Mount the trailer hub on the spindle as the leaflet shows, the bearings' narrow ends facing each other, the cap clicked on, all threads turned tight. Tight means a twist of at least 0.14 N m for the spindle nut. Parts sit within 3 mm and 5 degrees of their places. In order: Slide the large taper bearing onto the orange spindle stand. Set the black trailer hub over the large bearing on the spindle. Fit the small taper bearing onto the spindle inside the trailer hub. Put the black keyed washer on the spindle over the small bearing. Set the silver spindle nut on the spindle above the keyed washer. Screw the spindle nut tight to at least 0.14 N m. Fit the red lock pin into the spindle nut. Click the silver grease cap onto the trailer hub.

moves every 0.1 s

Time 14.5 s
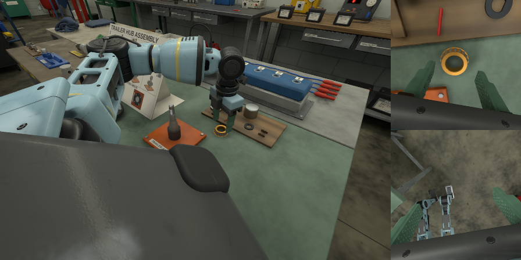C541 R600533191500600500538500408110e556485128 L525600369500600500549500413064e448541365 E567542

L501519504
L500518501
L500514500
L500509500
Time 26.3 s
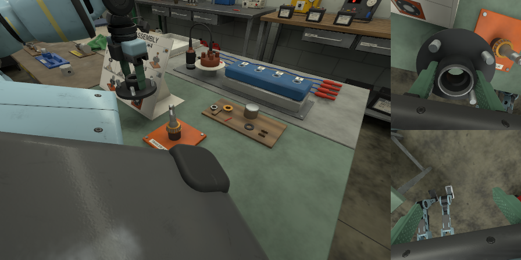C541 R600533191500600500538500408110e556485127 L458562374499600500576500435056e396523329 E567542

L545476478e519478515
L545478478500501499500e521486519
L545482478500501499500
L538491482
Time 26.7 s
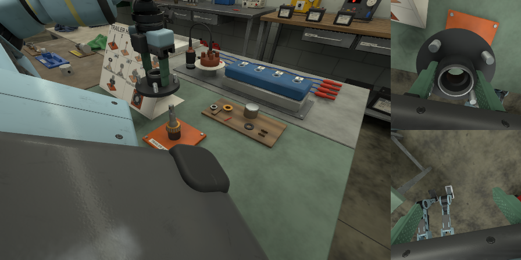C541 R600533191500600500538500408110e556485127 L477555364500600500575500434056e405517337 E567542

L529500486500501500500
L517505492
L507505496
L501501499
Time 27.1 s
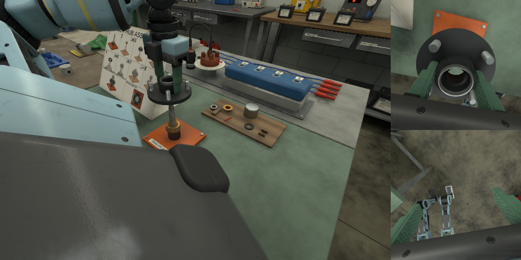C541 R600533191500600500539500408110e556485127 L483559361499600500574500433056e410517342 E567542

hold
hold
hold
L500502499
L500508499
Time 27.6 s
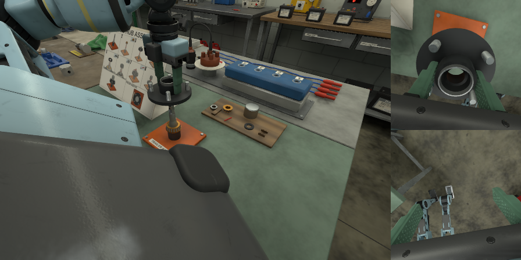C541 R600533191500600500538500408110e556485127 L483560361500600500574500433056e410517342 E567542

L500512499
L500515499
L500522499
L499528499
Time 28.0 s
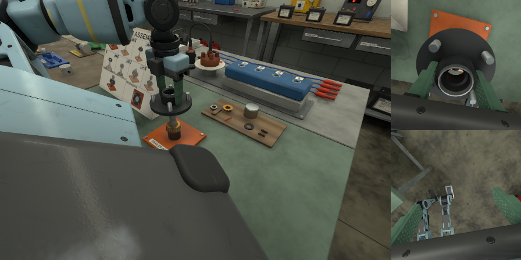C541 R600533191500600500538500408110e556485127 L483570361500600500574500433056e409518342 E567542

L499529499e498504501
L499526499e499505502
L500519499
L500512499
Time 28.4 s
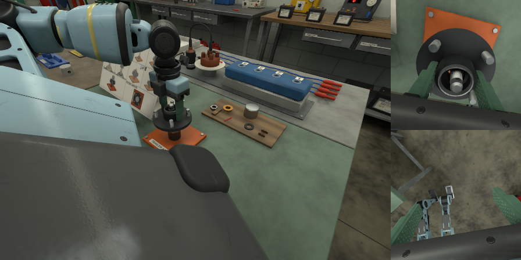C541 R600533191500600500538500408110e556485127 L483582361500600500574500433056e409520342 E567542

L500505499
L500501499
L500498499
hold
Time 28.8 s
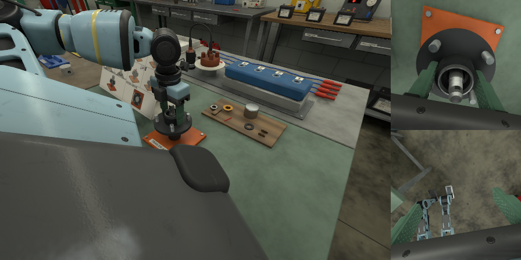C541 R600533191500600500538500408110e556485127 L483586361500600500574500433056e409520343 E567542

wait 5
L500495499
hold
hold
L499499499500500500520
hold
hold
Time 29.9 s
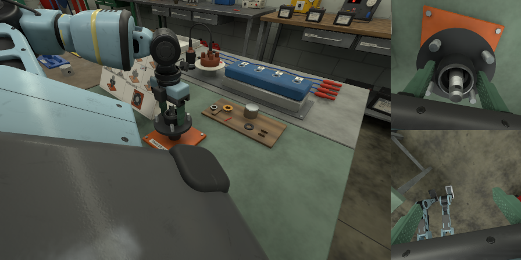C541 R600533191500600500538500408110e556485128 L483586361500600500574500433071e409519343 E567542

hold
L500495500500501500500
L500483500500502500500
L506474504500503500500
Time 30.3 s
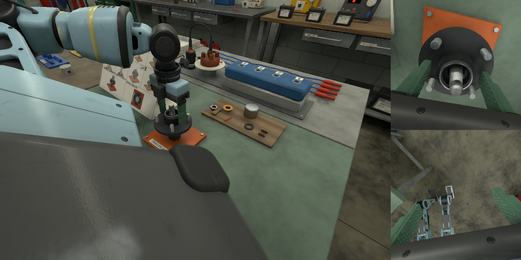C541 R600533191500600500538500408110e556485127 L483583361500600500573500432076e409519342 E567542

L516471511500504500500
L527481519500505500500
L534499526500505500500
L538511529500504500482
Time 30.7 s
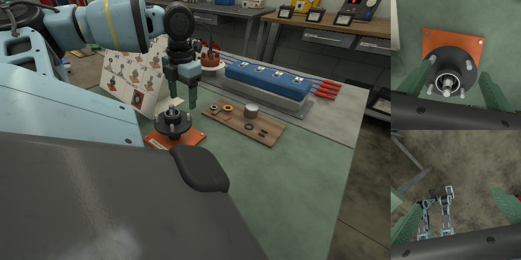C541 R600533191500600500538500408110e556485128 L492574367500600500569500428076e419524352 E567542

L538515529500504500500
L538515528500505500500
L538516529501505500500
L538516529501505500500
